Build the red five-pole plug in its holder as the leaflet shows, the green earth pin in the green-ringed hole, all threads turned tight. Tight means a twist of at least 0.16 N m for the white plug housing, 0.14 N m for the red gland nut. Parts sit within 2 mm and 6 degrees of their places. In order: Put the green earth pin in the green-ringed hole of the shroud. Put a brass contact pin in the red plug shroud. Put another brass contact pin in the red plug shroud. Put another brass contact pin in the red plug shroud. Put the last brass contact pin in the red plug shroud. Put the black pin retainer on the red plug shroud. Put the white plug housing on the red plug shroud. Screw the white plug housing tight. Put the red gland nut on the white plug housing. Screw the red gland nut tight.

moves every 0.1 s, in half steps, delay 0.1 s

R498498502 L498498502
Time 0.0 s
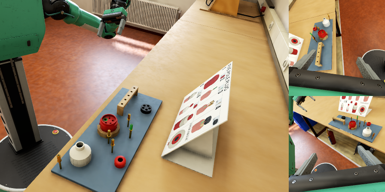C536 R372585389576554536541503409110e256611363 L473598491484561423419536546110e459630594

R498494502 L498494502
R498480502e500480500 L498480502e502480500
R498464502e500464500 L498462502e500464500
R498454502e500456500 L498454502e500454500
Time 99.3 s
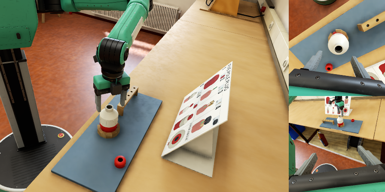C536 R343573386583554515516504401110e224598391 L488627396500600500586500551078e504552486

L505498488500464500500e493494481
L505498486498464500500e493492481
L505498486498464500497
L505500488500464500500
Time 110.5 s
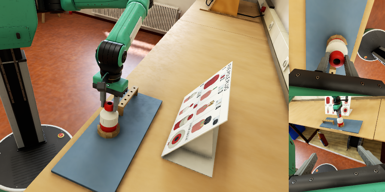C536 R343573386583554515516503401110e224598391 L486631401500600500417500555038e504550489

L504500502500608498500
L504500502500608498500e500506496
L504500502498608498500
L504500502498610498500
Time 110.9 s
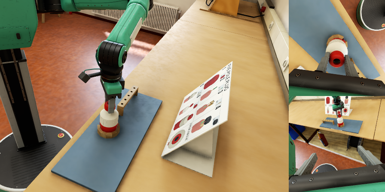C536 R343573386583554515516503401110e224598391 L486631401499600500484500599038e504552489

L504500500498610498500e500506496
L504500500498610498500
L502500500498608498500
L502500500498608498500e500506496
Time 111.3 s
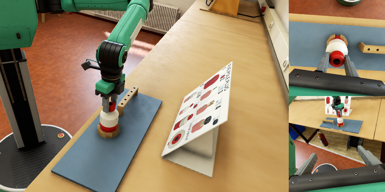C536 R343573386583554515516503401110e224598391 L486631401500600500564500577038e505554490

L502500500498608498500
L502500500498608498500
L502500500498600498500e500506498
L502500500500562498500
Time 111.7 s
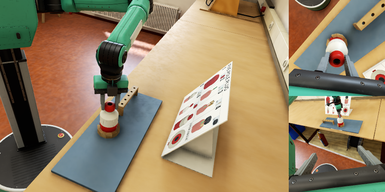C536 R343573386583554515516504401110e224598391 L486631401500600500599500516038e505555490

L502500500500522498500
hold
L502500502
L500498502500500500500
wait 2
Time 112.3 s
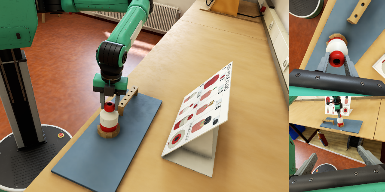C536 R343573386583554515516504401110e224598391 L486631401499600500600501497038e505555490

hold
L500498502500500500510
L500498502500500500509
hold
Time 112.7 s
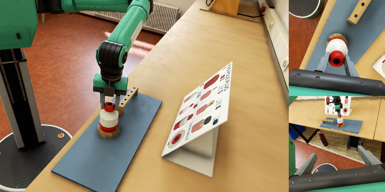C536 R343573386583554515516503401110e224598391 L486631401499600500600501497048e505555490

hold
L500498502500496500500
L500500502498462498500
L500500502498418498500
